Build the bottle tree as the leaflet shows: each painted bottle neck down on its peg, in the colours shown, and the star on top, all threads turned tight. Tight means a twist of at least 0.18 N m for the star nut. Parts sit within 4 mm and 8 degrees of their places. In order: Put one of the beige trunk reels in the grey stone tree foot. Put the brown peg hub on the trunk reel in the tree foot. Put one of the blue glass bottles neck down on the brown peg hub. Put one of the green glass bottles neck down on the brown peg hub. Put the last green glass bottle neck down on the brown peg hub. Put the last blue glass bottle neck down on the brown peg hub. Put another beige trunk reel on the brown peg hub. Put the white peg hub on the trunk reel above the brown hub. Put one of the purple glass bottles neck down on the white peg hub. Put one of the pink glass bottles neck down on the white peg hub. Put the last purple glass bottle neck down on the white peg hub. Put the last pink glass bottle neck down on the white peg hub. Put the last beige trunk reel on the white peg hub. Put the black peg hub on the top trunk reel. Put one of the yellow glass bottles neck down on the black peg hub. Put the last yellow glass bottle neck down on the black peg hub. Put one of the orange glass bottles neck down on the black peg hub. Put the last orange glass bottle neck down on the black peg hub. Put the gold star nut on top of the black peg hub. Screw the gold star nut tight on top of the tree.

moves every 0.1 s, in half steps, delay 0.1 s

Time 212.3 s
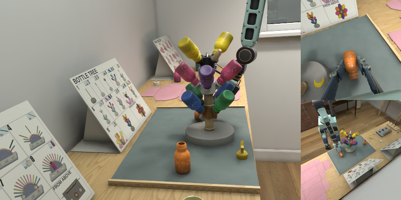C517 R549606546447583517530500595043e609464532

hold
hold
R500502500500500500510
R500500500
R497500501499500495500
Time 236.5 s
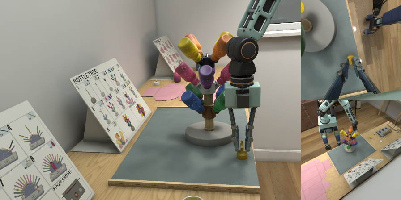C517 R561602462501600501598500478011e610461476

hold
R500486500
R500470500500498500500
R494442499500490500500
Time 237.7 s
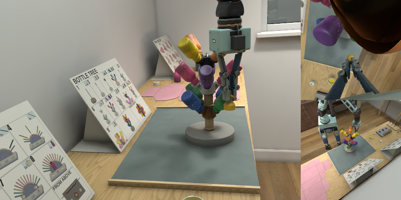C517 R551560463499600499593502536007e623445488

R467394536497440505500
R470396547498440503500
R472400555500440504500
R478408568502440504500
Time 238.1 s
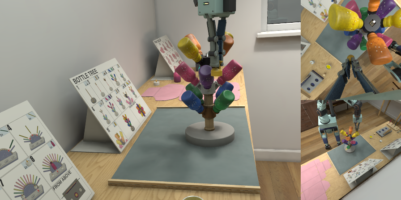C517 R544536471497600496568505573007e627441496

R486418578503438502500
R495438590504436500500
R506470596508440498500
R513506591508448495500
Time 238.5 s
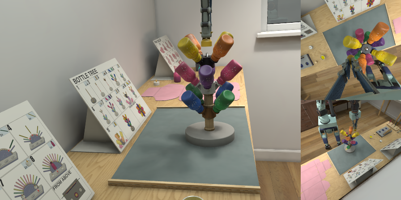C517 R541519488497600497528504596007e630440503

R516534575506458494500
R511542548505474496500
R507534520503488499500
R502518504
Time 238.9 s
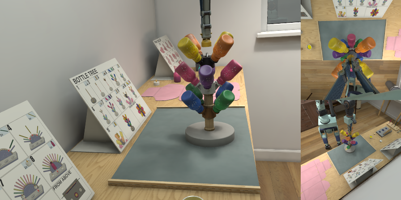C517 R544523504501600500498500600007e630440508

R500506500
hold
hold
hold
hold
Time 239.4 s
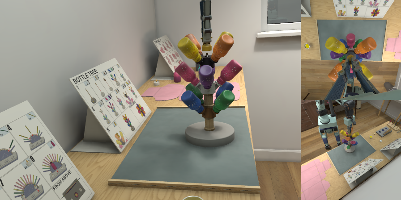C517 R544526504500600500496500600007e630440508

hold
R500506500
R500510500502502501500
R500514500
R501512498500500500500
R500512500
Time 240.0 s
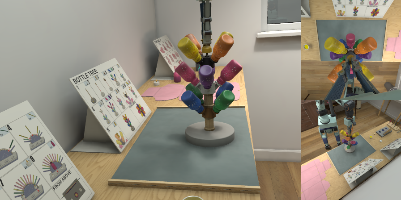C517 R544528504500600501497499600007e630440508

R500510500
hold
hold
R500502500500526500510
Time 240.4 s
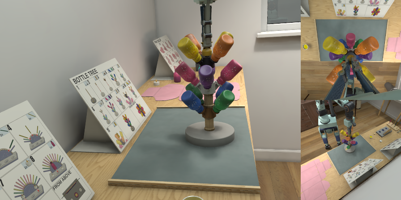C517 R545530504500600501496499600007e630440508

R500500500500556500507
R500500500500582500500
R499500502500602500500
R500500500500612500500
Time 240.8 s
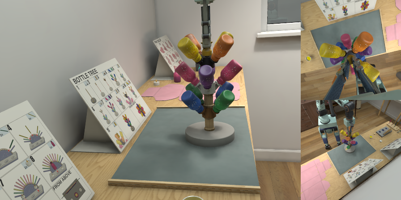C517 R544530504500600501533499595014e630440506

R500500500500612500500
R500500500500612500500
R500500500500614500500
R501500503500614500500
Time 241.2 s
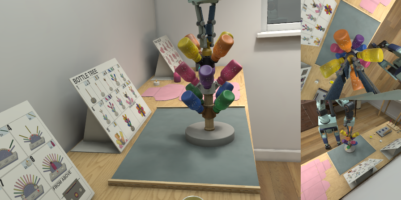C517 R544530504501600501592499539014e630440503

R502500501500608500500
R502500501500592500500
R500500500500564500531
R500496500500510500500
